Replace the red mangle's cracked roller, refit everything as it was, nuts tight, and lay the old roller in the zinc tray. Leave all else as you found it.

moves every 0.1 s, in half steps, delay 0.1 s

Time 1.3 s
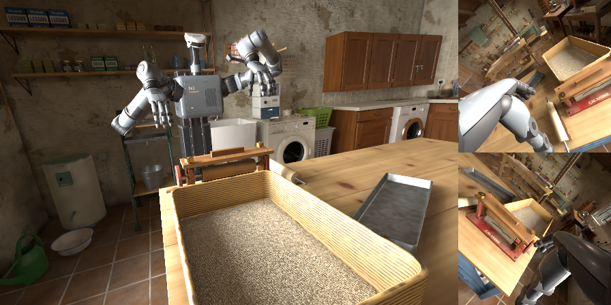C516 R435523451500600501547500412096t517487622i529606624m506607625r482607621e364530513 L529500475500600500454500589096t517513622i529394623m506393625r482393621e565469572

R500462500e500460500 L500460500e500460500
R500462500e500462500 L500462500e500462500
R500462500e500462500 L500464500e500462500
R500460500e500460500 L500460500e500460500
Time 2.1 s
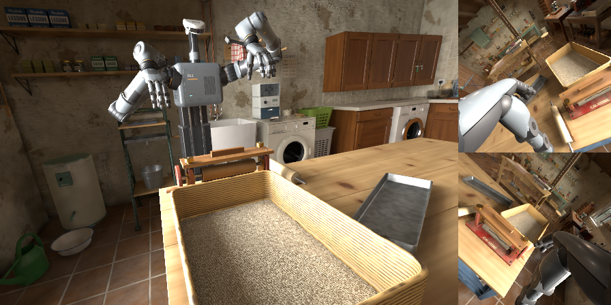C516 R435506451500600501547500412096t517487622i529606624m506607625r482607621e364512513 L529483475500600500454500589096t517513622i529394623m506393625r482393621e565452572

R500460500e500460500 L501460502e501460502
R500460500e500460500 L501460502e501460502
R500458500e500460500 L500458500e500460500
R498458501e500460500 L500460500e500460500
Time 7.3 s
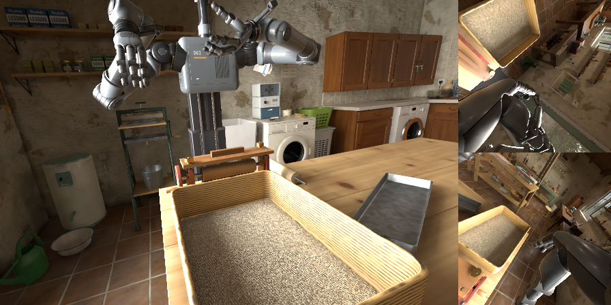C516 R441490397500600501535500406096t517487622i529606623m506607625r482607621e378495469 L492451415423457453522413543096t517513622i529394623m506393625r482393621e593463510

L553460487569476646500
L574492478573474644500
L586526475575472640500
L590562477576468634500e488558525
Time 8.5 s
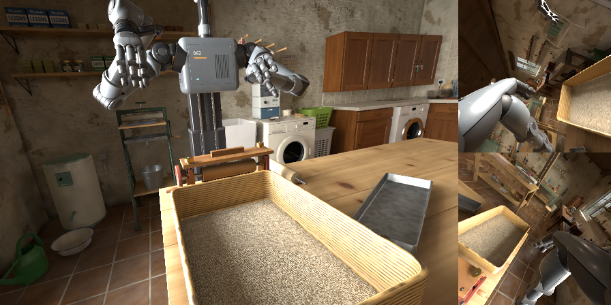C516 R441490397500600501535500406096t517487622i529606623m506607625r482607621e378495468 L531500420527580447539541582096t517513622i529394623m506393625r482393621e587496527

L488590573552468543500e487524520
L486574569545472533500e490520518
L486556562538476525500e490516514
L487540549532482520500e490512511
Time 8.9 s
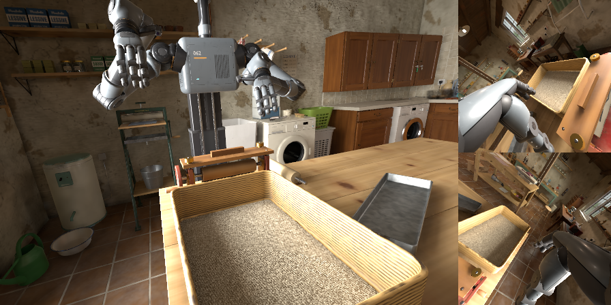C516 R441490397500600501535500406096t517487622i529606623m506607625r482607621e378495468 L527519436508598485509515599096t517513622i529394623m506393625r482393621e584502532

L491528537523488513500e494508509
L494518523514492507500e498504504
L498508511e499502503
L499502503e500502500
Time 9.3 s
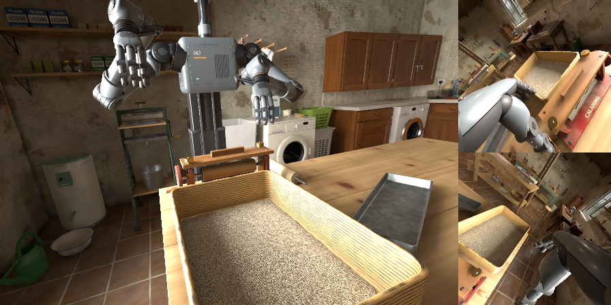C516 R441490397500600501535500406096t517487622i529606623m506607625r482607621e378495469 L525525444500600500500500600096t517513622i529394623m506393625r482393621e583503535

hold
hold
R501502502 L500504500m500501500r500501500
R511522505500496500500t500506502i499494501m500494500r501494500 L500528500t500495502i499506501m500506500r501506500
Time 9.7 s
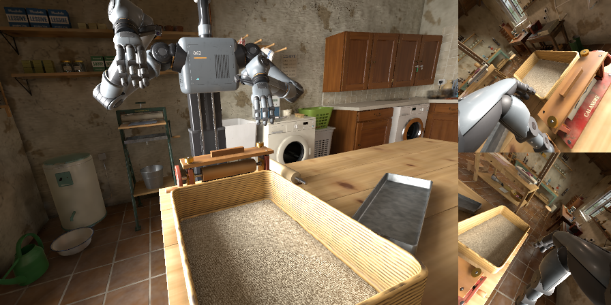C516 R441490397500600501535500406096t517487622i529606623m506607625r482607621e378495468 L525525444500600500500500600096t517513622i529394623m506393625r482393621e583504535

R520542508500492500500t500511502i499489501m500488500r501488500 L500554500t500489502i499511501m500512500r501512500
R524550511500490500500t500512501i499489501m500488500r501488500 L500564500i499511501m500512500r501512500
R525552512500488500500t500512500i499488500m500488500r501489500 L499558503t500489500i499512500m500512500r501512500
R525552512500488500500t500510500i499488500m500488500r501488500 L500538500t500490500i499512500m500512500r501512500
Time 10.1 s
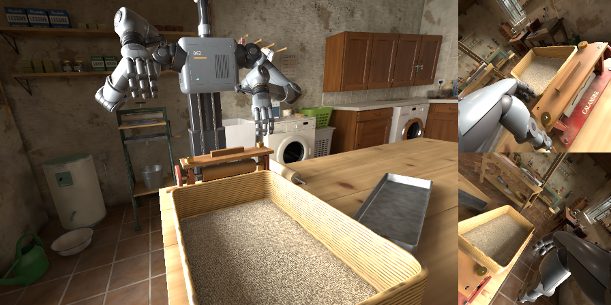C516 R445499398500600501540501408080t517499624i528594625m506595625r483595621e378497471 L525536444500600500500500600081t517502624i528405625m506405625r483405621e581506538

R525552512500490500500t500511500i499489500m500488500r501488500 L500520500t500490500i499511500m500512500r501512500
R525552512500490500500t500513500i499489500m500488500r501488500 L500506500t500488500i499511500m500512500r501512500
R524552511500490500500t500506500i500498500m500499500r500495500 Lt500489500i500505500m500505500r500505500
R524550511500490500500t501523497i499488499m500495499r500496500 L500500500t500491500i500505500m500505500r500505500
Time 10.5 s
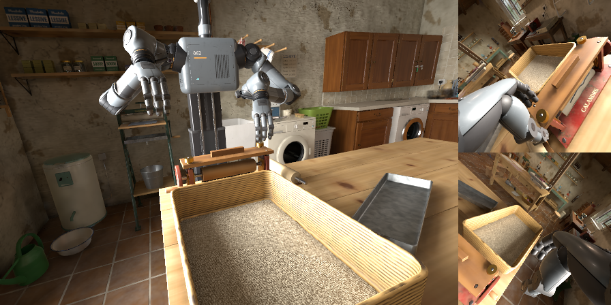C516 R450510401500600501547501412052t517512624i527580625m506581625r484581621e378501475 L525540444500600500500500600053t517489624i527420625m506420625r484420621e580507540

R525550512500490500500t500501500i500497500m500496500r500497500 Lt500497500i500504500
R523552513500490500500t500501500i500497500 Lt501481496i499514497m500509498
R522552512499490498500 Lt500500499i500501500m500501500
R524552511499490498500 Lt499502500
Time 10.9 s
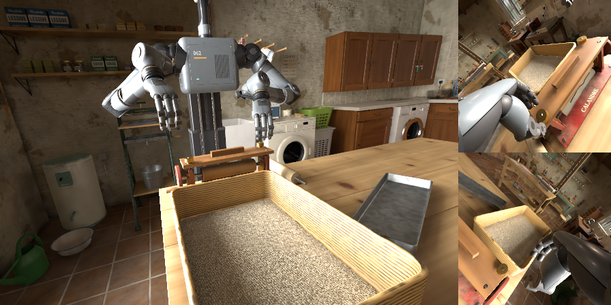C516 R455521404500600501554501416042t517518624i526576625m506577625r485577621e379504479 L525540444500600500500500600032t518476623i526429624m506426624r485423621e580507540

R525552512500490500500t500499500 Lm500497501
R524552511500490500500
R524552511500490500500 Lt500501500
R522548512500490500500
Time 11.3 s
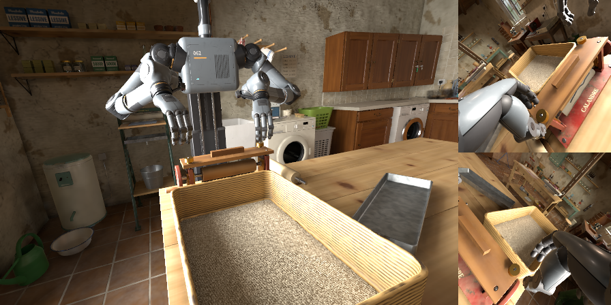C516 R460532406500600500560500420043t517517624i526576625m506577625r485577621e380507482 L525540444500600500500500600043t517483623i526424625m506423625r485423621e580507540

R519542511500490500500
R513528506
R507514503
hold
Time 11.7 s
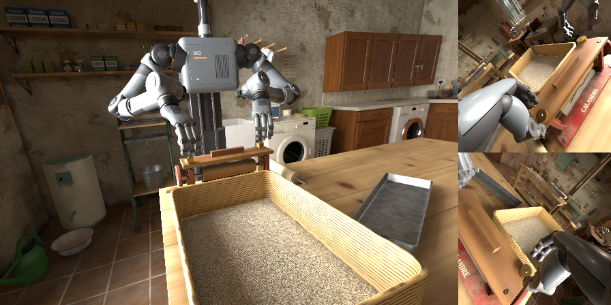C516 R464540407500600500564501423043t517517624i526576625m506577625r485577621e382509483 L525540444500600500500500600043t517483623i526424625m506423625r485423621e580507540

hold
hold
R500500500500498500500
hold
hold
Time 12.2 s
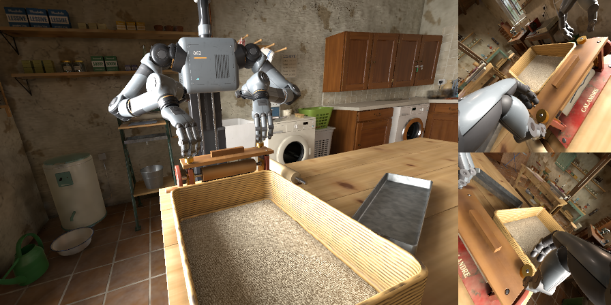C516 R464540408500600500565501424043t517517624i526576625m506577625r485577621e382509483 L525540444500600500500500600043t517483623i526424625m506423625r485423621e580507540

R498514501498500501500 L499510496501546502500
R497528502499500503500 L500520493501590502500
R498536501 L503522493501608502500
R500534500 L502522496499608503500
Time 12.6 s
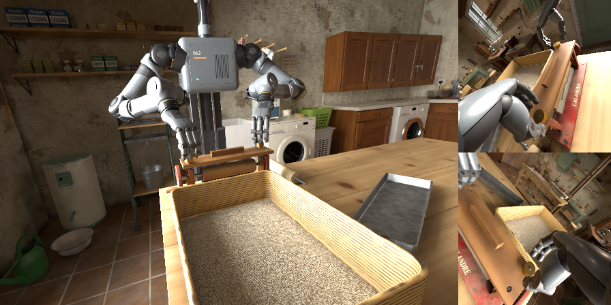C516 R464544408499600500565501424043t517517624i526576625m506577625r485577621e382509484 L525543443500600501540499591043t517483623i526424625m506423625r485423621e586500539

R500522500 L501522497499606503500
L499520498499600503500
L497510499499566503500
L497502499499526503500
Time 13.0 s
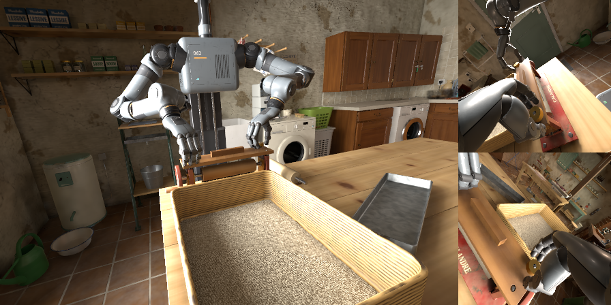C516 R464548408498600500565501424043t517517624i526576625m506577625r485577621e382510485 L526547443500600501591499541043t517483623i526424625m506423625r485423621e593486527

hold
hold
R500500500
hold
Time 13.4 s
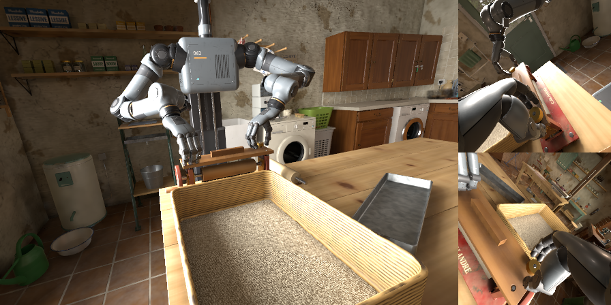C516 R464548408499600500565501424043t517517624i526576625m506577625r485577621e382510485 L525547443500600501593500536043t517483623i526424625m506424625r485423621e592486525

hold
R499500498
hold
hold
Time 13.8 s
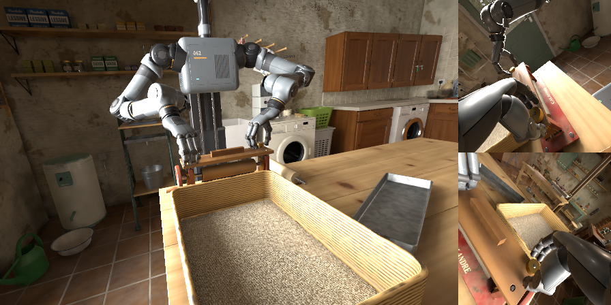C516 R463548408499600500565501424043t517517624i526576625m506577625r485577621e382510485 L525548443500600501593500536043t517483623i526424625m506424625r485423621e592486525

hold
Rt500502500i500498500m500498500r500497500 Lt500498500i500503500m500502500r500502500
Rt500508500i499492500m500492500r501492500 Lt500492500i499508500m500508500r501508500
Rt500512500i499488500m500488500r501488500 Lt500488500i499512500m500512500r501512500
Rt500511500i499488500m500488500r501488500 Lt500489500i499512500m500512500r501512500
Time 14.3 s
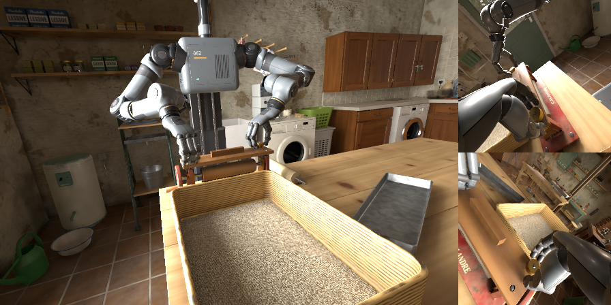C516 R463548408499600500565501424034t517521624i526571625m506572625r485572621e382510485 L525547443500600501593500536034t517479623i526428625m506428625r485428621e592486525

Rt500509500i499494500m500495500r501494500 Lt500500501i499506500m500505500r501506500
Rt500499500i500498500m500498500r500495500 Lt501500500m500502500r500505500
Rt501512496i499491497m500497498r500496500 Lt501488497i499507498m500503499r500505500
Rt503525491i499484494m500493497 Lt503473491i499514495m500506497
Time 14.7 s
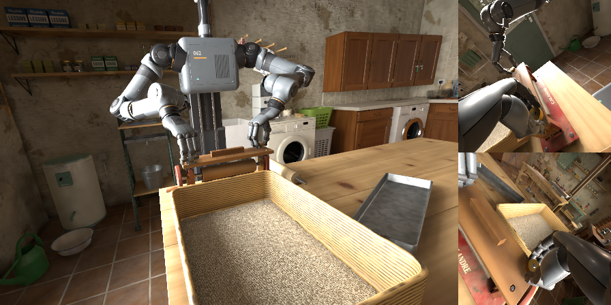C516 R464548408499600500565501424024t517526624i525566626m506565625r486562621e382510485 L525547443500600501593500536024t517476624i525435625m506435625r486438621e592486525

Rt504535485i498478492m500491496 Lt504463485i498520492m500509496
Ri498479492 Lt504465486
R499500498500496500500t505534486i498477492m500490497r500498500 L499500498500496500500t503465486i498521492m500511496r500502500
R499500498500462500500m500490496 L499500498499464498500
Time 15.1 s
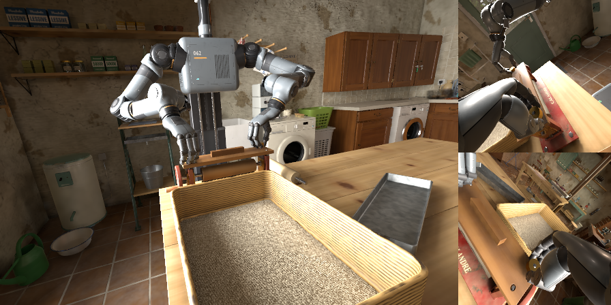C516 R463548408499600500565501424020t516529623i525565625m506564624r486560621e382510485 L526548443500600501593500537020t517473623i525437625m506436624r486441621e592486525

R499502498501424502500 L499500498501426497500e500526550
R499502498504402502500e476436434 L501500497501402497500
R500502500504396502500 L504500495500394500500
R500502500504392502500t498531486i498475490 L508500495499392498500t512466486i499516494m500515495
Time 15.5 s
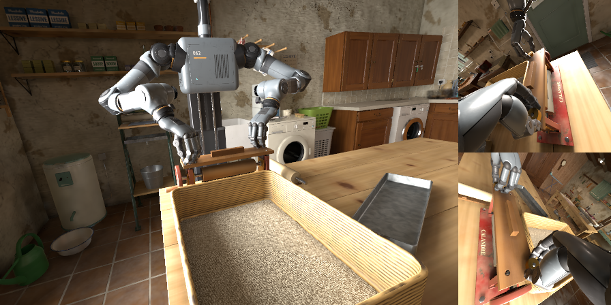C516 R463548407498600500595501469019t521530623i525567626m506563624r486558621e378501477 L524548443500600502561499579019t509472623i525441624m506433625r487443621e592491533

R498502501504392502500e543476427 L510500493499390498500
R497502499504392502500 L511500495501390497500t516468487i499514494m500516494
R498502497504392502500 L509500499501390497500t510469488m500514494
R498500497504394502500 L506502501502392496500t505471489m500513495
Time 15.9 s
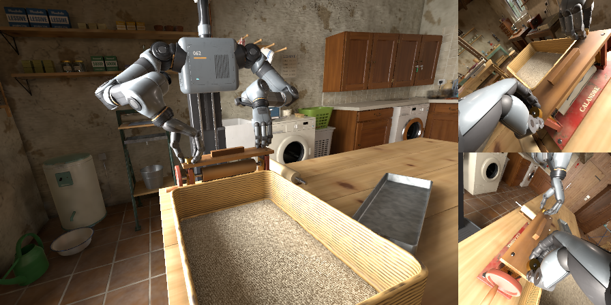C516 R464548408499600500589501545019t515530623i525566625m506565624r486558621e385495462 L525547443499600501487499599019t519471623i525437625m506435625r487443621e578509540

R498500497502396503500 L503500501503396498500t502470488i498520492
R498500497501428504500t506531487m500487495 L504500502502428499500t502468487i498521492
R499500498501470504500
R497500499499494503500 Lm500513495
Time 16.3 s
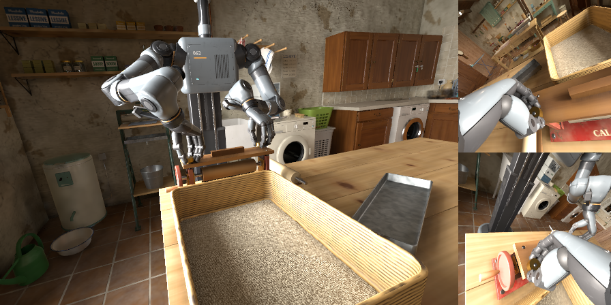C516 R464548408500600501547500588019t515530623i525566625m506566624r486558621e399491450 L525547442499600500432499573019t520471623i525437625m506435625r487443621e559521534

R497500499 L502500503502500499500t501468487
hold
hold
R497498499t505527490i498480493m500489497 Lt501473489i499518493m500511495
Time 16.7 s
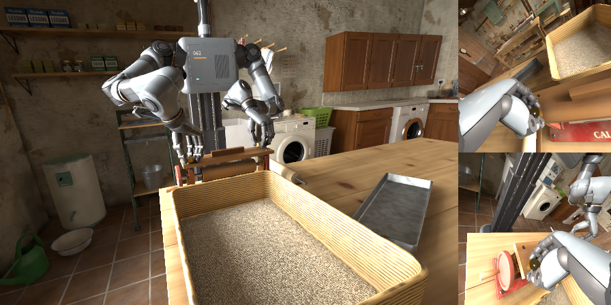C516 R464548408500600501547500589019t515530623i525566625m506565625r486558621e399491450 L525547442500600500431500572019t519471623i525437625m506435625r487443621e558521533

Rt502512497i499491498m500495499 L504498502t500488497i499508498m500505498
R497496499t500499500i500501500m500501500 L500496500t500501500i500499500m500499500
R497494499499508503500t500499500r500501500 L497496499500508500500t500501500r500499500
R497496499497544502500t500499500i500501500m500502500r500503500 L498496501500530500500t500501500i500498500m500498500r500497500
R498498501496582501500t500498499i500501499m500501499r500504500 L499496503500554500500t500501500i500498500m500498500r500496500e558474522
R497500502497602499500t500495499i500503499m500504499r499506500 L499498503500568500500t500503500i500495500m500496500r499494500
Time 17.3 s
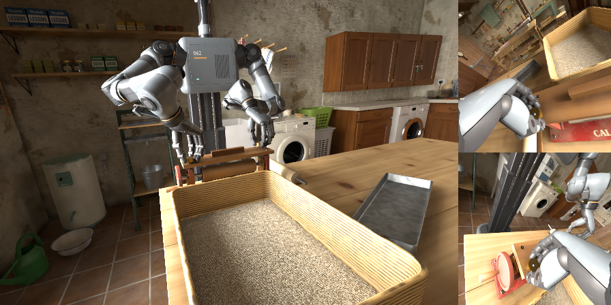C516 R464547407499600500558501582024t515528623i525569626m506568625r486559621e397492451 L525547442500600501438499578023t519474624i525435625m506434625r486442621e560520534

R499502503499606498500t501489500i501508499m500510499r499511500 L499498503498570501500t499509500i501491500m500491500r499489500
R501502502497606499500t501486501i501513499m500517499r499516500 L504500502499570503500t498515499i501487499m500487499r499484500
R503500501497606499500t501484501i501515500m500518500r498520500 L507500500499566503500t498516500i502484500m500484500r498480500
R503500501496606498500t501484500i501515500m500515500r499516500 L514500488499542503500t499516500i502483500m500484500r499484501
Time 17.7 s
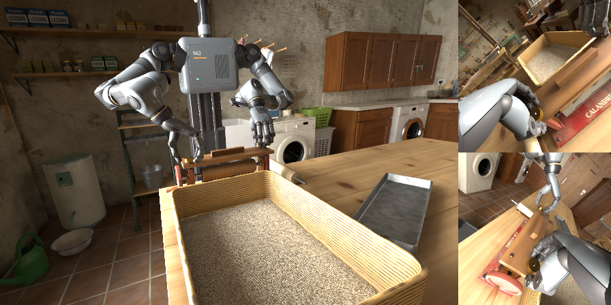C516 R463547407498600500598502520042t516518623i526576625m506578624r485570621e382495464 L525547443500600501482499598040t518482624i526426625m506425625r485430621e574513539

R503500501496606498500t501489500i501509500m500507500r499514500e476534569 L524500475t499510500m500489500r499485500
R502500503496606498500m500502500 L527502465e513484480
R503498498496598498500 L526502464500500500500
R506498480496564498500 L519502474
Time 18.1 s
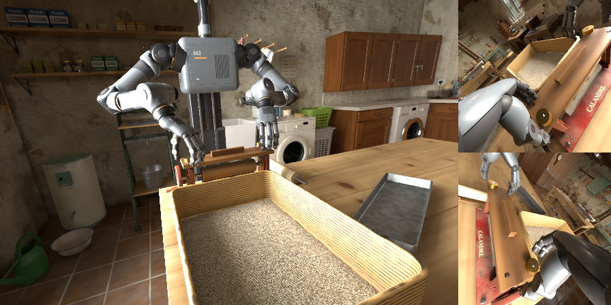C516 R463547408498600501584502446071t517503623i528590625m506591624r484589622e377501478 L529547438499600501500499600071t517497623i528410625m506409625r484411622e580507538

R506502462 L508502487
R506504451 L500500493
R505502449500500500500 L498500494
R502500467 L499500496
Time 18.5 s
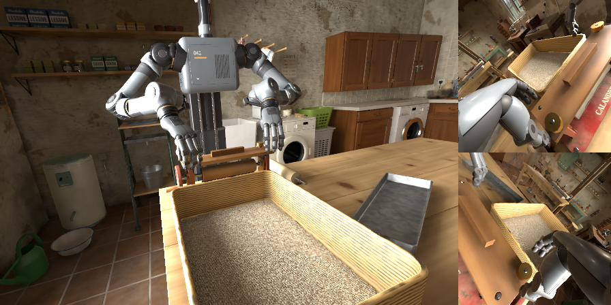C516 R464548401498600500566501425072t517503623i528591625m506591624r484591621e382506478 L532547434500600501500499600072t517498623i528409625m506409625r483409621e580506535

R501500487 L502500499
hold
hold
hold
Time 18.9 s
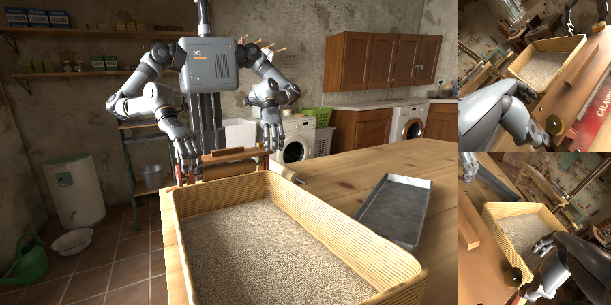C516 R464548396498600500566501425072t517503623i528591625m506591624r484591621e384506475 L532547433500600501500499600072t517498623i528409625m506409625r483409621e580506535

hold
hold
hold
hold
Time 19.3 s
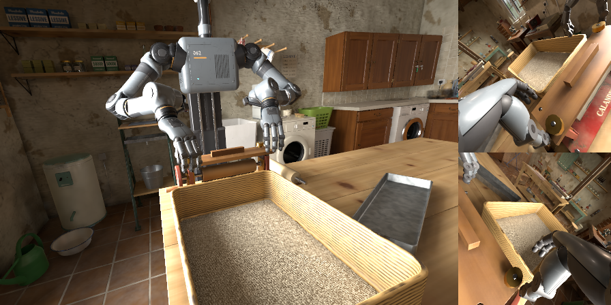C516 R464548396498600500566501425072t517503623i528591625m506591624r484591621e384506476 L532547433500600501500499600072t517498623i528409625m506409625r483409621e580506535

R499498503
R499498503
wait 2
R508498504 L493500497500502500500
R516498506 L485498495499502498500
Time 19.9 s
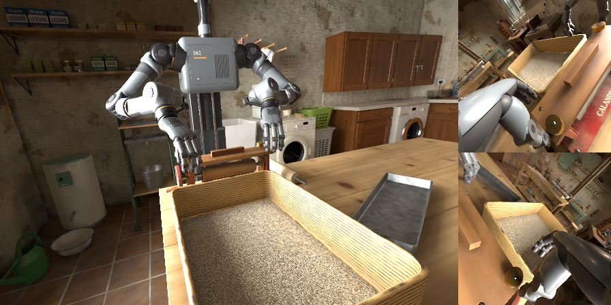C516 R464548397498600500566501425072t517503623i528591625m506591624r484591621e384506476 L532547434500600501500499600072t517498623i528409625m506409625r483409621e580506535

R531498492 L471498507
R540500481 L462498518
R548498497 L452498503t503500501
R545498525t504503501 L454498477t506498501
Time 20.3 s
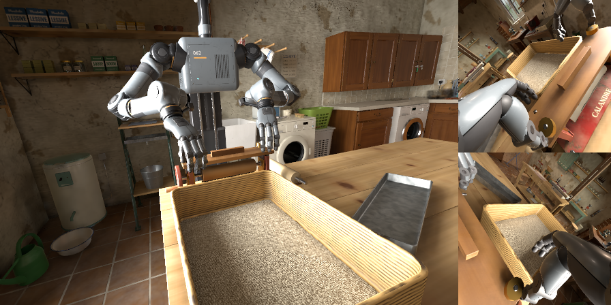C516 R469547395498600500566501425074t513500623i528591625m506591624r484591621e388507473 L527547435501600500501500600074t512499623i528409625m506409625r483409621e578508534

R524500547t508501501 L477498458t507494502
R491504552t508495500 L508498450t504489502
R463506534503502501500t505492500 L535498465t500488501
R449504507t501489499 L551498490t495489500
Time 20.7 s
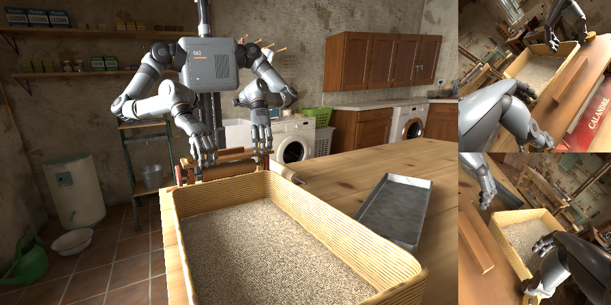C516 R475547402499600500566501425064t520511624i528591625m506591624r483591621e389509475 L522547429500600501501499600078t524503624i528409625m506409625r483409621e574510527

R459502477t497491499 L549502520t493494500
R480500455t494495499 L530504542t491500500
R511498455t494500500 L497504547t493507500
R536496467t495503500 L468504538t495513499
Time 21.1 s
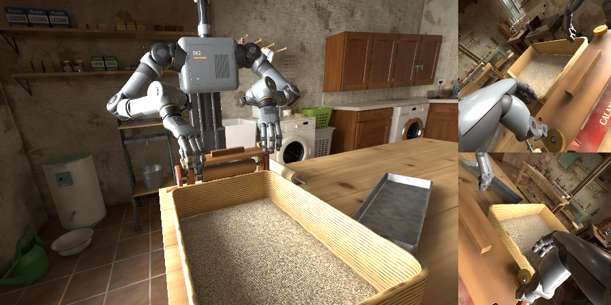C516 R466548399498600501565502424078t521496623i528591625m506591624r483591621e385507476 L530546430501600500500500600058t518483624i528409625m506409625r483409621e578508532

R547496495t498505501 L450502511t501515499
R545498525t503506501 L447502485t507514500
R522500548t508505501 L466498463t512505501e483504456
R490502554t511499501 L489494450t516497502
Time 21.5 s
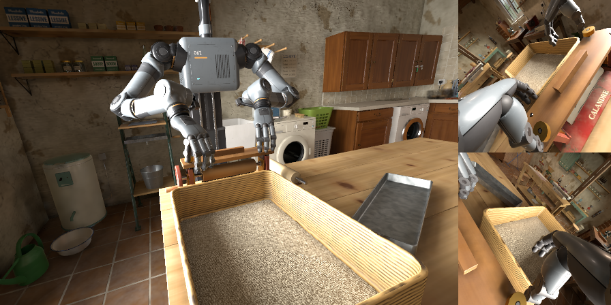C516 R475547396498600500567502426070t508505623i528591625m506591624r483591621e391508471 L525548434501600501501499600079t502505621i528409625m506409625r483409621e575510532

R455506530t507496500 L512496456t519489503
R441508498t502497500 L524496470t521483504
R452506467502502499500t499498500 L517498501499498503500t522485502
R474502453t495499500 L509500535t517490500
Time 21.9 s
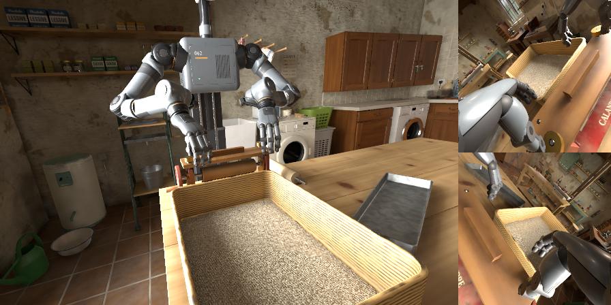C516 R470547404498600500566501425072t521503624i528591625m506591624r483591621e385508478 L528547428501600500502500600077t512502622i528409625m506409625r483409621e577508528

R512496456t495503500 L488500551t513493500
R541496471500498500500 L465502545t511502500
R551496498 L445504519501496502500t510511501
R541496526t503503500 L437504491t513517501
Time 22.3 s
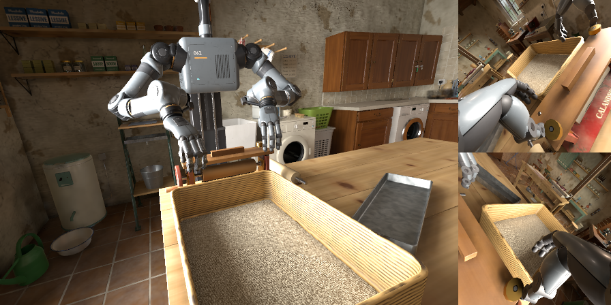C516 R470547395498600501566502424074t513501623i528591625m506591624r483591621e388507473 L529546433501600500502500600056t515481622i528409625m506409625r483409621e579508534

R513498549t506501500 L448502472t518517501
R478498550t503500500 L468502466t523515501
R450500533t501499500 L493500478t523513501
R441500508 L519500500498496501500t518513499
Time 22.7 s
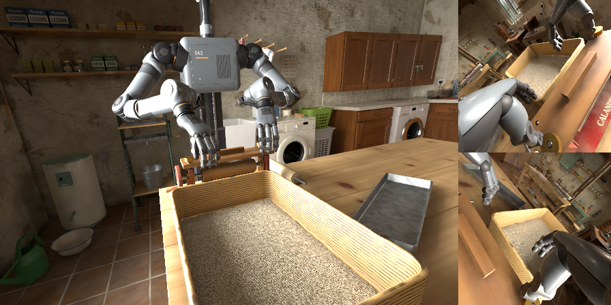C516 R476547402498600501566502425071t518504623i528591625m506591624r483591621e389509475 L526546427501600501503499600066t513492623i528409625m506409625r483409621e575509527

R456498476t496498500 L534500526t506510498e523490535
R485498455t494500500 L530502545t498510498e524490547
R521496455t498500500 L505504552t492516499
R543496471 L481506548503498501500t487525499
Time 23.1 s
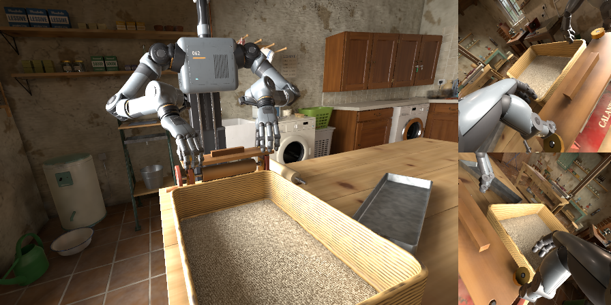C516 R465547398499600501565502424073t517502623i528591624m506591624r483591621e384507476 L528546429500600499502501600059t536484623i528409625m506409625r483409621e578508531

R551494505 L468506528t485532498
R545494533t502501500 L472506497t482531496
R523496550 L487500466t488513497
R490500550t507494500 L507500452t494492501
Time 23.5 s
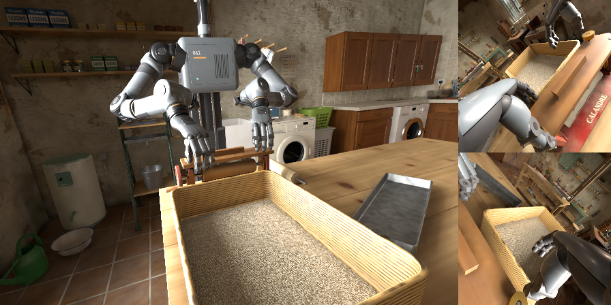C516 R475547397498600501566502425067t512508623i528591624m506591624r483591621e391508471 L522546433500600500499500600084t522510622i528409625m506409625r483409621e575510531

R459502532t504493500 L529500467499502498500t497484503
R442502507t501493500 L546498486t494477504
R456502474t498496500 L550502515t488481501
R485502455t496498500 L544504538t482485500
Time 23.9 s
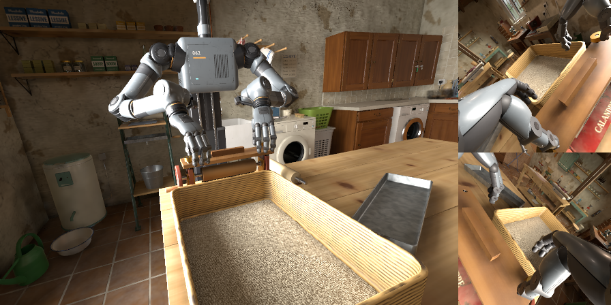C516 R468546404499600501566501425073t522502624i528591624m506591624r483591621e385508477 L524546427499600500499500600079t531505623i528409625m506409625r483409621e575509528

R524498456t497501500 L521510546t480495499
R548496471t498502500 L488510544t485509500
R550496500 L458508520t492517500e490508492
R538496528t504504500 L447504492t498522501
